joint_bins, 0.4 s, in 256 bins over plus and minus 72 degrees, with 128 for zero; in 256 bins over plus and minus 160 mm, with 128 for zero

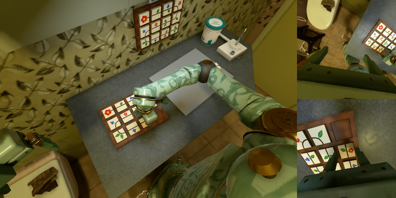R joints 77 30 -75 111 -149 126 141, 419 -100 50, 0 -1 -100, -96 29 -1, 54. L joints 135 43 -103 92 164 -128 95, 464 238 320, 0 0 -100, 0 -100 0, 110. Torso joints 340. Base. Camera 244 69 682, 33 -35 -88, -74 -67 -1

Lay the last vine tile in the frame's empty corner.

130 146 133 139 134 130 123 145 128 128 128 128 128 128 128 255 128 128 128 128
